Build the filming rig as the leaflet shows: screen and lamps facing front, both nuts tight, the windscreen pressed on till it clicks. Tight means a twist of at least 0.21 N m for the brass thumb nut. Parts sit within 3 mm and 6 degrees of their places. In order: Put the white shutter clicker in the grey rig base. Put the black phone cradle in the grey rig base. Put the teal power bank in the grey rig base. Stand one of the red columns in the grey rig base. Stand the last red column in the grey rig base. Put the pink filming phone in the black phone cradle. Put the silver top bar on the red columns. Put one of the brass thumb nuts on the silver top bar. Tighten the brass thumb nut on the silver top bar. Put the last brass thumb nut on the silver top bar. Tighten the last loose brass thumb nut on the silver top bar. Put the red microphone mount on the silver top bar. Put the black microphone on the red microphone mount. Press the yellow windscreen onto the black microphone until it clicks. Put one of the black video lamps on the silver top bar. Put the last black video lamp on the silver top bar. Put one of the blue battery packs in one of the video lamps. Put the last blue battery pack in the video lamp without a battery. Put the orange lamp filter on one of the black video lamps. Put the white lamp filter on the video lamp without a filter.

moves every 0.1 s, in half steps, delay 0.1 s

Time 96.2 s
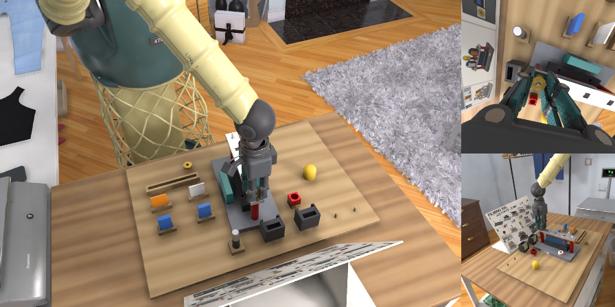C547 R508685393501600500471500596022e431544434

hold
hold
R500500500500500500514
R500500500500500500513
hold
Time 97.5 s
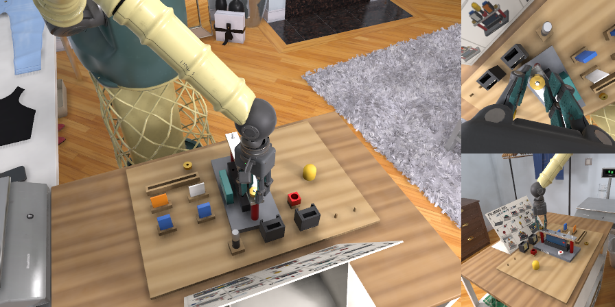C547 R508685394500600501409500540035e419551421

R501500501500384500500
R499502499501384501500e457544452
R500502500501384501500
R500500500501384501500e464544462
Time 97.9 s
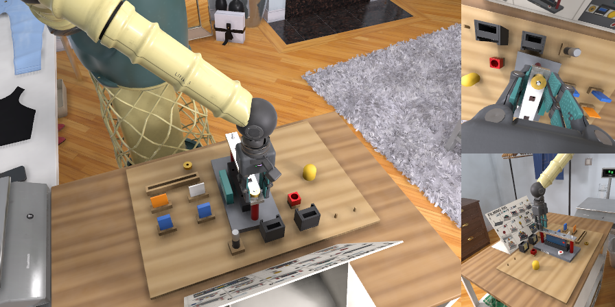C547 R508685394499600500410499456035e410560411

R501498501501386499500
R500500500501388499500e469542468
R500500500500390500500
R501502501500388500500e477540475
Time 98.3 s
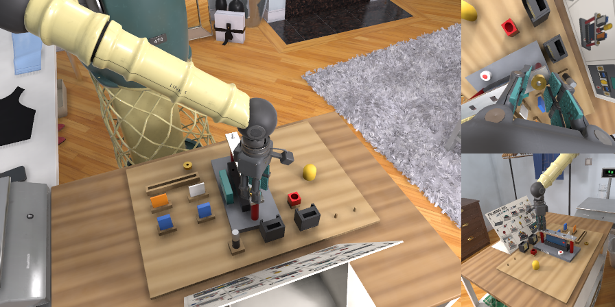C547 R508685393500600500473500404035e404568404

R503500503501390501500
R500500500501392501500e481538479
R500500500500394500500
R500500500500396500500e481534482
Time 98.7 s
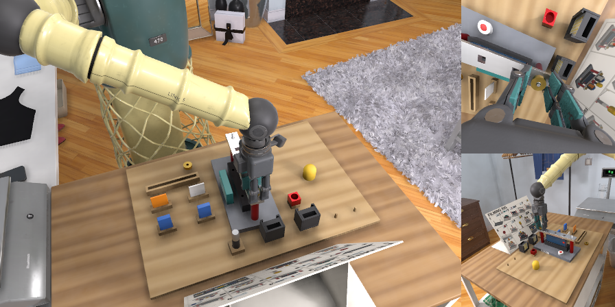C547 R508685393499600500552500415035e399576400

R501500501500394500500
R500500500500394500500e485528486
R500500500500394500500
R500500500501394501500e489530488
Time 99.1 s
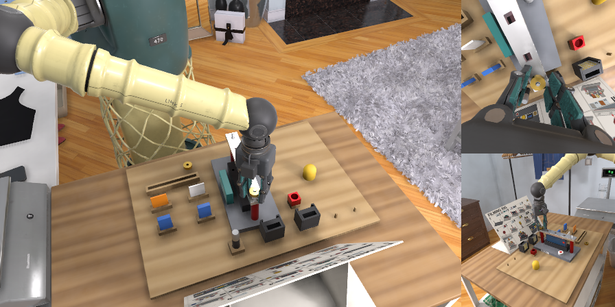C547 R508685393500600499597500477035e396582397

R501500501501394501500
R500502500500394500500e487530488
R501500501500394500500
R501500501500394500500e492526491
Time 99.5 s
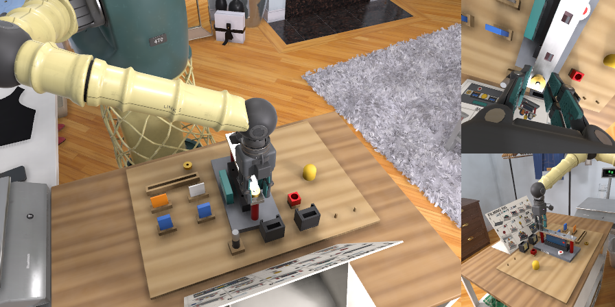C547 R508685393500600499590500544035e394587395

R501498501501394501500
R500500500501414501464e493524493
R500500500500456500500
R500500500
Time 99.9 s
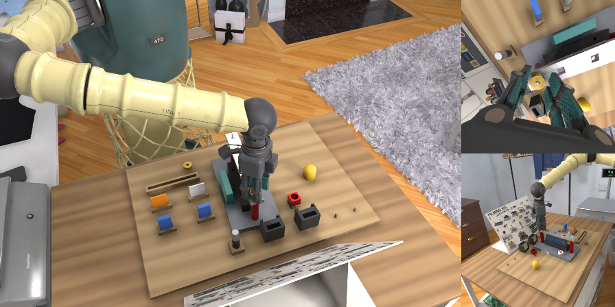C547 R508685393500600500533500594024e393592393

hold
R501500501500520500500
R501500501500562500500
R501500501500594500500e508482506
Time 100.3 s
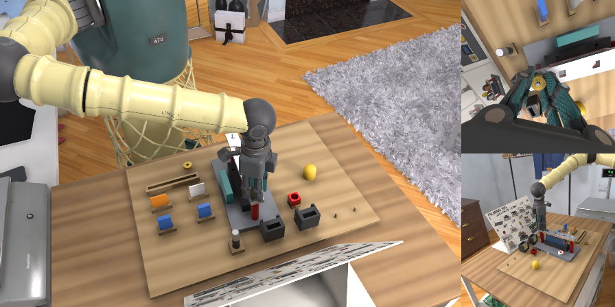C547 R508685393500600500542500591023e393590394

R501500501499604499500
R501500501499606499500e507478507
R501500501499606499500
R501500501500606500500e512474511
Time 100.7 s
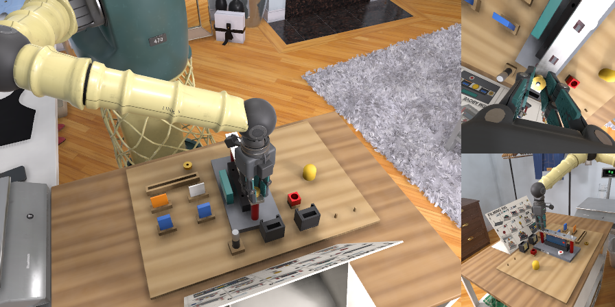C547 R508685393500600499594500535023e395586395

R501500501500606500500e512476511
R500500503500606500500
R500500503499606501500e513472512
R500500503499606501500
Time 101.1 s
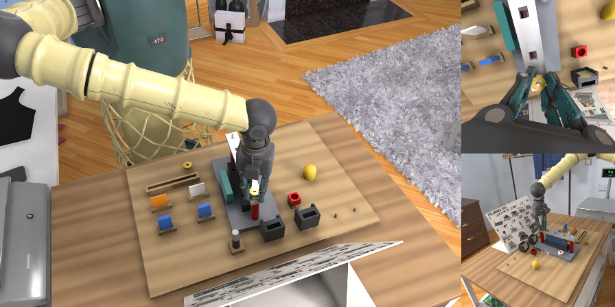C547 R508685393500600500591500458023e398580398

R500500503500606500500e516470515
R500500503499606499500e515470516
R500500503499608499500
R500500503500608500500e520466520
